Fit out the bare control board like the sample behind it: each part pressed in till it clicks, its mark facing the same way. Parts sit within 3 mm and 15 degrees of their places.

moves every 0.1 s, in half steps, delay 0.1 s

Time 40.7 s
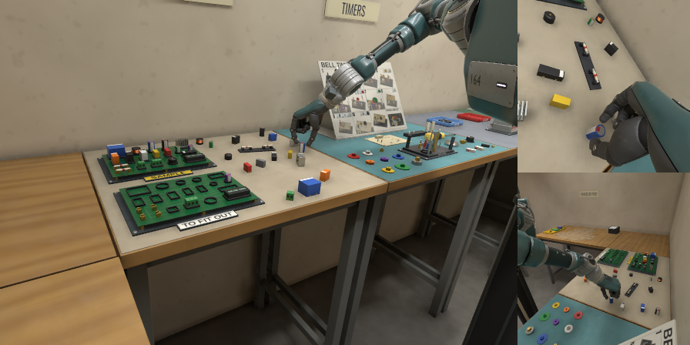C522 R538574494500600500409500542012t515528624i515567625m507543574r490540566l478539559e625476503

Rt500504500i500496500
Rt500504500i500496500
Rt500504500i500495500
Rt500504500i501495500
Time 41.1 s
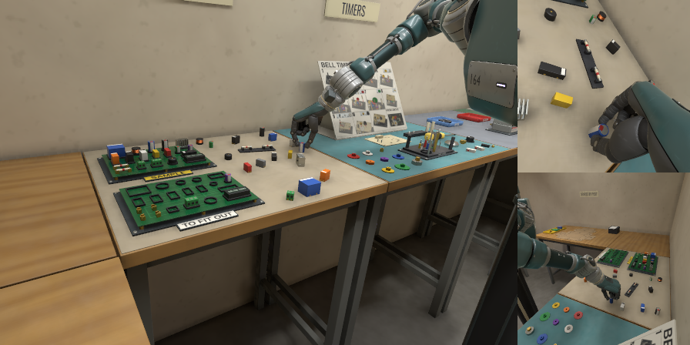C522 R538575494500600500409500542006t515532625i515563625m507543574r490540566l478539559e625477503

Rt500501500i500499500
Rt501506498i501494498m500500499r500500499
Rt501512496i502489496m500500497r500500497l501500497
Rt501514495i502486495
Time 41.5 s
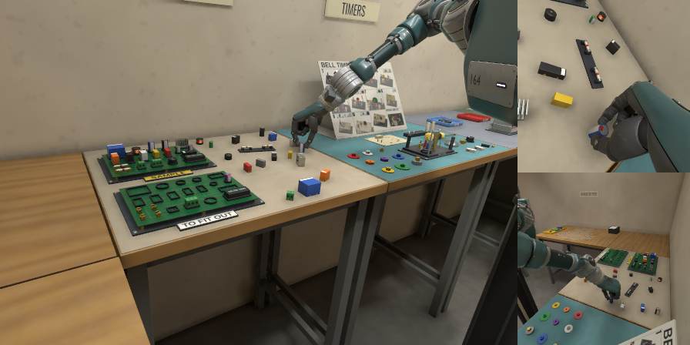C522 R538575494500600500409500542004t515533624i516561625m507544573r490540565l478539559e625477503

Rm500500497r500500497
R498496496t501514495m500500497r500500497l501501498
R488476485500498500500m500500497r500500497l501501498
R472456466500496500500m500500497r500500497l500500498
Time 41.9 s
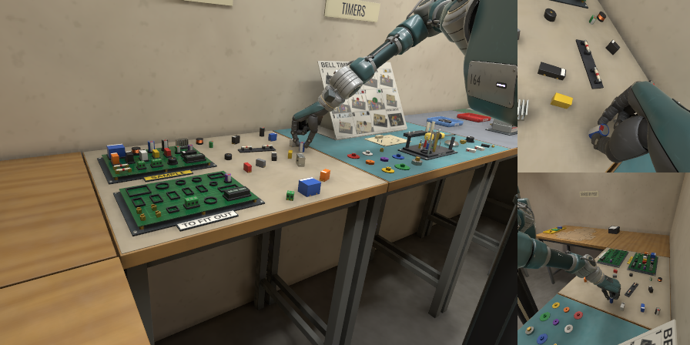C522 R537574494500600500409500542003t515534624i515561625m507544569r490540561l479540555e625476503

R442448439500488500500m500500497r500500497l500500498
R417456412500478500500
R400474398500468500500m500500497r500501498l500501498
R397490396500462500500
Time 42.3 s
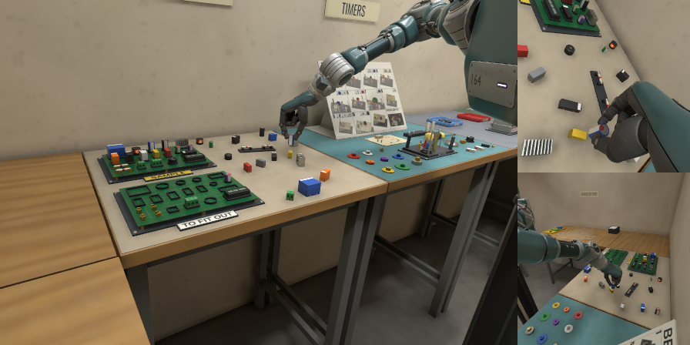C522 R523565478500600500404500529003t515534624i515561625m507544566r491540558l479540553e616485505

R397498396500456500500m500500497r499501498l500501498
R398498397499454502500
R400498395501454503500
R400498398502454501500m500501499r500502499l500501499e388560472
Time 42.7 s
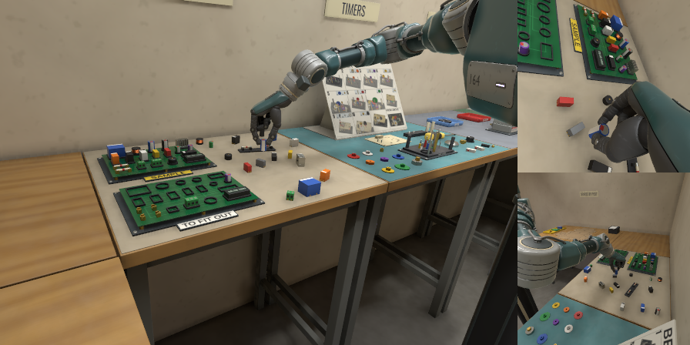C522 R502565458500600499400500498003t515534624i515561625m507544563r490541557l478541551e596503503

R400498395500452500500e387550464
R398498397500454500500e383538454
R401498396499454502500
R400498398501456503500
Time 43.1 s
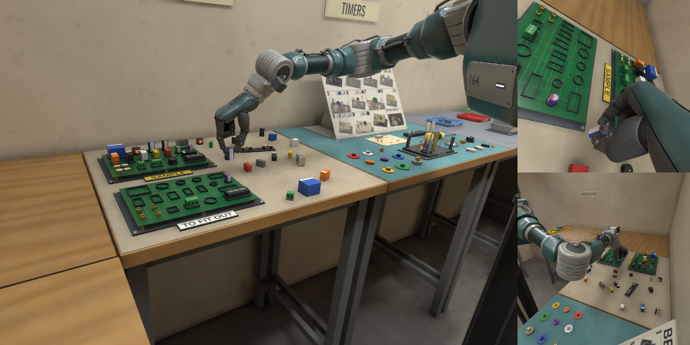C522 R481565437501600499406500466003t515534624i515561625m507545563r490543556l478542551e571511494

R402500399501464503500
R407504403502472501500
R431514424500484500500
R456522451499492502500
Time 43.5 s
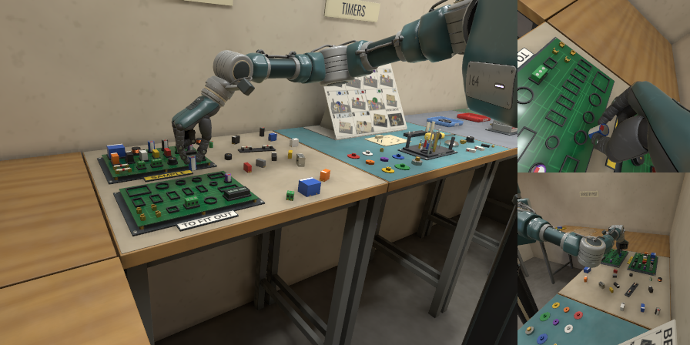C522 R462566418501600500415501447003t515534624i515561625m507545563r490543556l478542551e551515478

R482518480
R496506495
hold
hold
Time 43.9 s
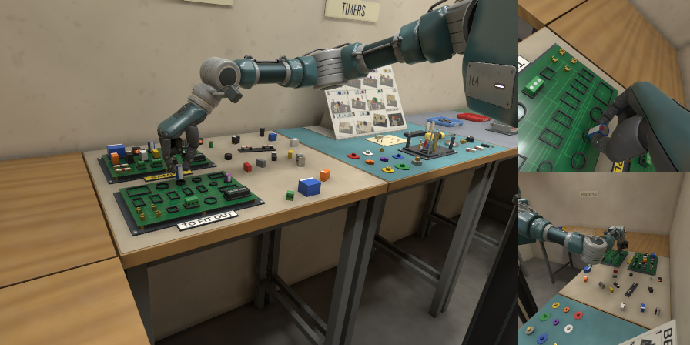C522 R460568415500600499416499446003t515534624i515561625m507545563r490543556l478542551e549517475

hold
R504504498499506504500
R507510497498510506500
R507512497499508504500
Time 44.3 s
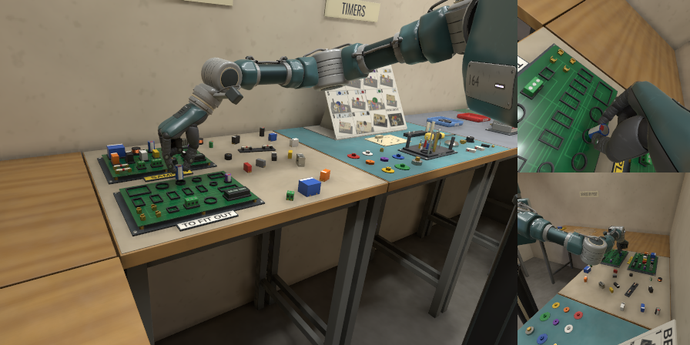C522 R460569415498600499414497449003t515534624i515561625m507545563r490543556l478542551e550518476

R504510498
R501508498
R501508498
hold
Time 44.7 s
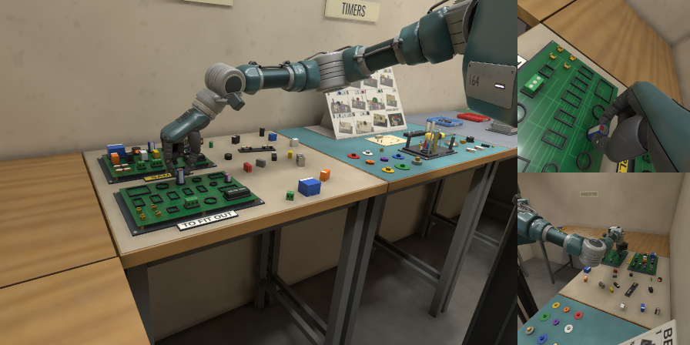C522 R460571415497600499413497450003t515534624i515561625m507545563r490543556l478542551e551519476

hold
Rt502510497i502490497
R502498497t501503499i501496499
Rt500499500i500501500
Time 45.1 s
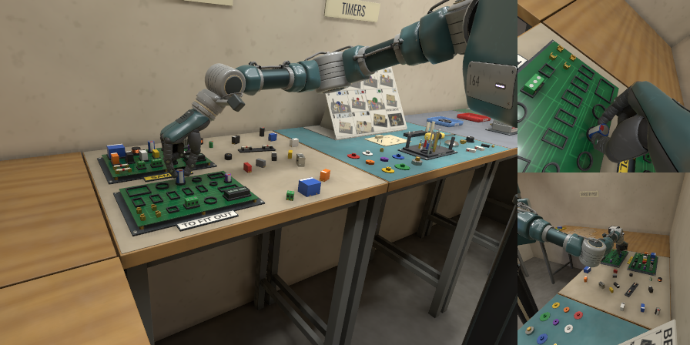C522 R460571415497600499413497450004t515534624i516561625m507545563r490543556l478542551e551519476

Rt500499500
Rt500499500i500502500
R501496498t500498500i500502500
R501490498t500496500i500504500
